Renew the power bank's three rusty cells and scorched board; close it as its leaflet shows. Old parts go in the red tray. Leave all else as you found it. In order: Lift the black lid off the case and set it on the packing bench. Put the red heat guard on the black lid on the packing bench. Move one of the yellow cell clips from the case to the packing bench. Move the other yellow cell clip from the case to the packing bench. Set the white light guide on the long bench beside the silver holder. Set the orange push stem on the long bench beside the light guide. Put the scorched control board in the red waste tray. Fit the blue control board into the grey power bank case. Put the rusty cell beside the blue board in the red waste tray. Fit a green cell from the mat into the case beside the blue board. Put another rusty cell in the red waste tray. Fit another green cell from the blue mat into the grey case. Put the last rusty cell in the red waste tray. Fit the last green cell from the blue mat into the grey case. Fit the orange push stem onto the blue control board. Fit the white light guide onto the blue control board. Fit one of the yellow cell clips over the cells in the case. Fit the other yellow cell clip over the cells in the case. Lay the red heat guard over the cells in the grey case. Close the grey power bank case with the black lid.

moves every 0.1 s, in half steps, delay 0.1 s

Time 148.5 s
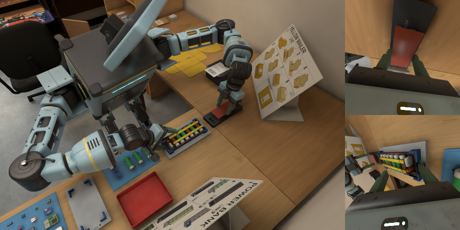C550 R492691374560570540443572460080e388650322 L554694418478597486557501418055e562641502

hold
hold
L500504498
L498510498500498502500
L500514500
L500514500
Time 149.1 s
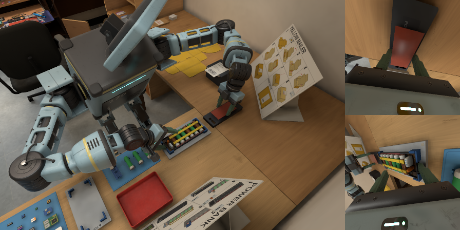C550 R492691374560570540443572460080e388650322 L554696418478597486558501418055e562642502

L500508500
L500504500500500500515
hold
hold
hold
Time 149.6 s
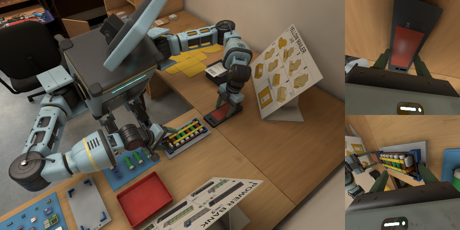C550 R492691374560570540443572460080e388650322 L554697418478597486558501419070e562643502

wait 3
L500492500
L498480498
L484468486
R503500504 L468464474500500500460
R509502507 L448466459500500498460
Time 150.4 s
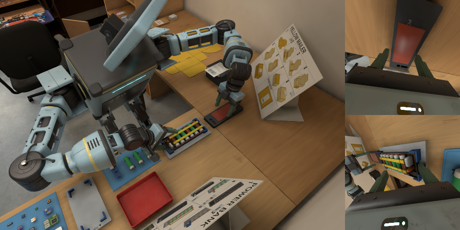C550 R492691374560570540443572460080e388650322 L553694417478596486558501419070e562641501

R516504512 L433472449500500498460e502470443
R522504515 L426478441500502500472
R527506519 L425486439
R527506519 L425492439
L427496439e489478419
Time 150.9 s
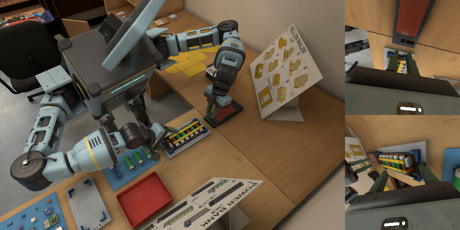C550 R493691374558572538440569460082e391649323 L534686402479597487557501418022e563635485

L428502441
L428506443
L437512448498502500500
L450516458
L470518474
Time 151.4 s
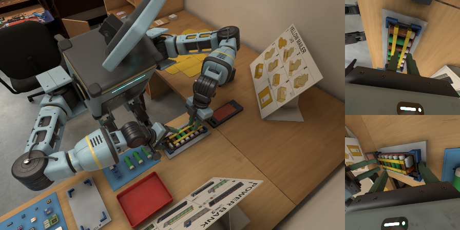C550 R493691375557573537439568459082e392648323 L514687386479597487557501418022e559631463

L488518487e493498481
L500512498
L504506501
hold
hold
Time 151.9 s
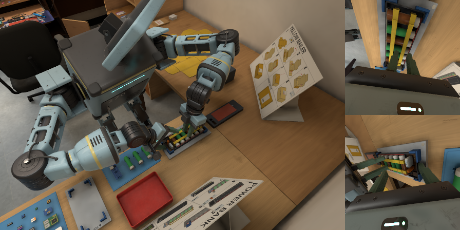C550 R493691375557574537439568459082e392648323 L509690383479597487557501418022e557631458

hold
hold
L506500503
L511502505
hold
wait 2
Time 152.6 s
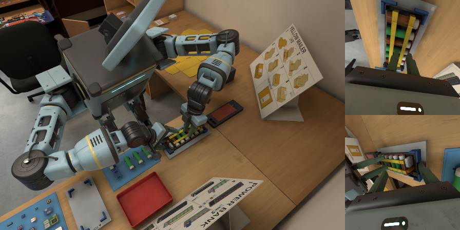C550 R493691375556574537439568459082e392648323 L510690383479597486557501418022e557631458

L506508503
L506514503
L504518501
L504518501
L504512501
hold
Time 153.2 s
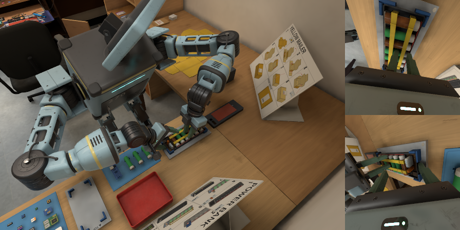C550 R493691375557574537439568459082e392648323 L510693383479597487557501418022e558633458

hold
L504502503500500502485
hold
L506500501
hold
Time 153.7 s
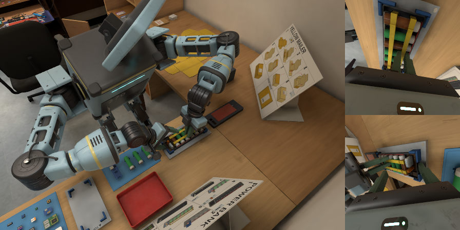C550 R493691375557574537439568459082e392648323 L510694383478597487557501418009e558633458

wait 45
L504500503498500500500
hold
hold
L504496501
L504490501
L504486501
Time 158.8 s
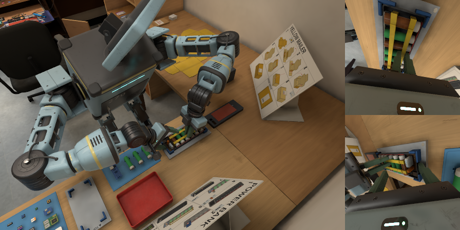C550 R493691375556574537439568459082e392648323 L510694383479597486557501418009e558633458

L506488503
L506496503
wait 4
L504502501
hold
L504502501
hold
hold
L504492501
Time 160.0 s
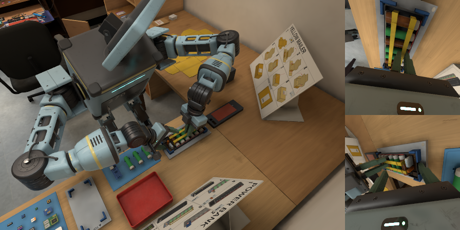C550 R493691375556574537439568459082e392648323 L510691383479597486557501418009e558633459

L506480503
L523478509
L545482516
L572486525
L591490530e516504558
